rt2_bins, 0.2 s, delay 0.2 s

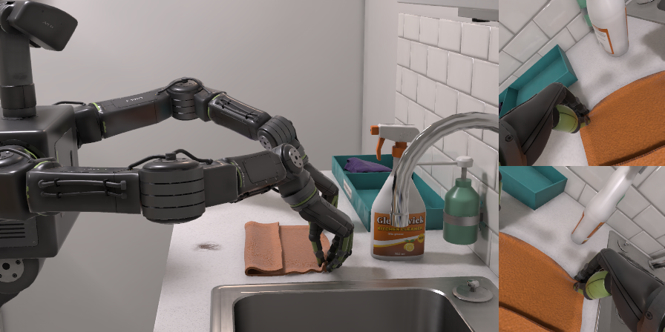R 604 -103 926, -6 9 -99, 100 -6 -6, 1, tips 15 35 125, 21 50 125, 4 50 126, -12 47 122, -27 49 109. L 618 103 926, -7 -6 -100, -100 4 7, 1, tips 15 -35 125, 21 -51 126, 4 -50 126, -12 -47 122, -28 -49 110. Base. Camera 385 -1323 1438, 6 97 -25, 100 -6 -2

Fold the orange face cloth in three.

0 126 128 133 128 128 128 255 128 128 128 128 128 128 128 128 128 128 128 128 128 128 128 126 128 133 128 128 128 255 128 126 127 128 129 127 128 129 127 128 128 128 128 128 128 128 128 128
